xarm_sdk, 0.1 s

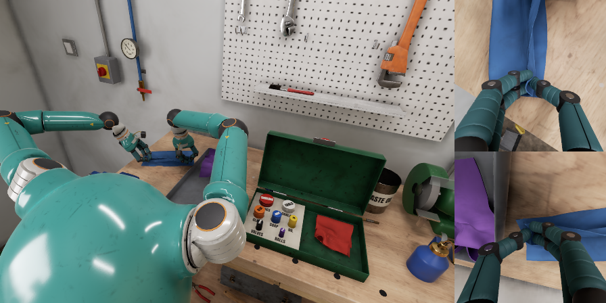R 568 72 27, 23 -8 -97, -24 96 -14, 0, tips 0 -7 143, 12 6 144, -12 10 145. L 505 247 29, 31 -39 -87, -92 -35 -17, 0, tips 0 5 143, 12 -4 145, -12 -4 145. Base. Camera -237 -329 665, 81 22 -55, 30 -95 5
right.set_servo_cartesian([568.1, 72.2, 27.1, -172.1, 11.7, -164.2])
right.set_gripper_position(0)
right.move_thumb(0.0, -6.6, 142.7)
right.move_index(11.5, 6.4, 144.4)
right.move_middle(-11.5, 10.3, 145.4)
left.set_servo_cartesian([505.0, 247.3, 28.5, -169.0, -28.1, -74.2])
left.set_gripper_position(0)
left.move_thumb(0.0, 5.2, 143.4)
left.move_index(11.5, -4.4, 144.8)
left.move_middle(-11.5, -4.4, 145.5)
base.move(0.0, 0.0, 0.0)

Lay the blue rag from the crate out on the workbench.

right.set_servo_cartesian([568.9, 71.0, 27.5, -171.9, 11.7, -164.4])
right.move_thumb(0.0, 7.0, 135.3)
right.move_index(11.5, -4.2, 139.5)
right.move_middle(-11.5, -2.8, 140.0)
left.set_servo_cartesian([499.7, 245.7, 28.6, -165.6, -28.0, -75.8])
left.move_thumb(0.0, -10.6, 134.3)
left.move_index(11.5, 7.6, 138.9)
left.move_middle(-11.5, 8.9, 139.1)
base.move(0.0, -0.1, 0.0)
